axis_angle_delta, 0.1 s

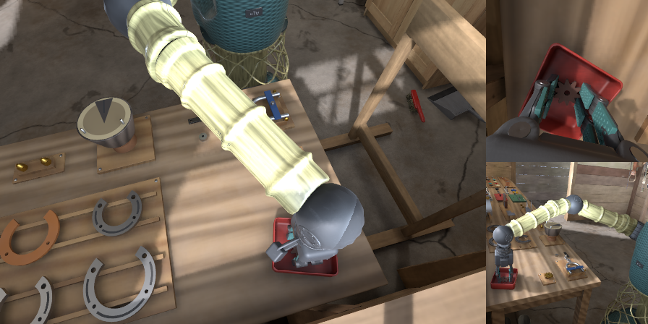R 982 -74 874, 0 0 -100, -100 7 0, 41. Base. Camera 1060 -191 1452, -46 6 -88, 20 98 -4

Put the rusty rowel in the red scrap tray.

position: 0.0 0.0 0.0; gripper: 5.5
base: 0.0 0.0 0.0
